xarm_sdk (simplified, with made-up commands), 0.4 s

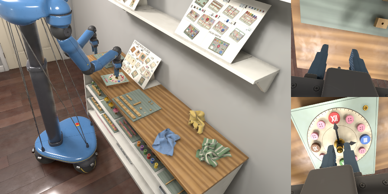R 468 78 871, 0 0 -100, 15 -99 0, 19. L 336 472 904, 6 4 -100, 25 -97 -3, 44. Base. Camera 117 -1449 1862, 31 73 -61, 94 -32 10
right.set_servo_cartesian([467.7, 78.3, 870.8, 179.9, -0.1, 8.5])
right.set_gripper_position(171)
left.set_servo_cartesian([336.5, 472.4, 904.1, -178.4, -3.9, 14.6])
left.set_gripper_position(401)
base.move(0.0, 0.0, 0.0)

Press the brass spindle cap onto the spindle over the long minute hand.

right.set_servo_cartesian([467.6, 78.5, 893.5, 180.5, -1.2, 8.5])
base.move(0.2, 0.1, 0.0)
